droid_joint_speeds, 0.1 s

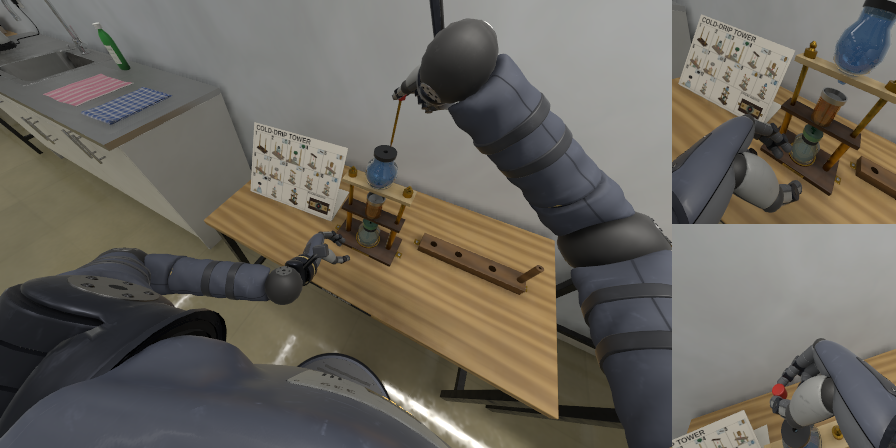R joints 79 8 -57 101 24 -98 121, 610 68 1253, 48 62 -62, 78 -62 0, 5, tips 15 32 124, 16 59 125, 7 45 63, -10 43 56, -22 42 51. L joints 19 53 -70 134 -23 -69 143, 420 122 911, 47 -61 -64, -79 -62 0, 37, tips 15 -21 124, 24 -73 126, 6 -73 125, -10 -40 66, -22 -39 59. Torso joints 750. Base. Camera 119 27 1453, 56 21 -80, 35 -94 0

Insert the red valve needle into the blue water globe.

[0.08, 0.01, -0.18, -0.05, 0.07, 0.08, 0.11, 1.00, 0.000, 0.000, 0.000, 0.000, 0.000, 0.000, 0.000, 0.000, 0.000, 0.000, 0.000, 0.000, 0.000, 0.000, 0.000, -0.01, 0.00, 0.00, -0.01, -0.02, 0.02, 0.01, 0.61, 0.000, 0.000, 0.000, 0.000, 0.000, 0.000, 0.000, 0.000, 0.000, 0.000, 0.000, 0.000, 0.000, 0.000, 0.000, 0.006, 0.000, 0.000, 0.00]
